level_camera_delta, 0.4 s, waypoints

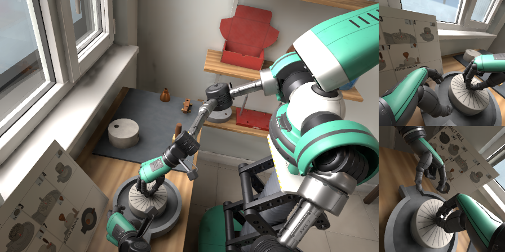R -26 747 522, -5 100 -2, -92 -5 -38, 2, tips 15 38 125, 24 55 126, 7 55 125, -10 42 60, -21 40 54. L -67 746 428, 27 71 66, 92 1 -38, 65, tips 15 -6 124, 24 -87 125, 7 -86 125, -10 -40 66, -21 -39 59. Base. Camera 849, 9 64 76, 99 -14 0

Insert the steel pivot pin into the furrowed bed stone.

R500500500500500500506t500497500i500503500m500503500r500500499l501500500 L500500500500500500499t500500500i500501500m500500500r500500501l500500501 B500500500
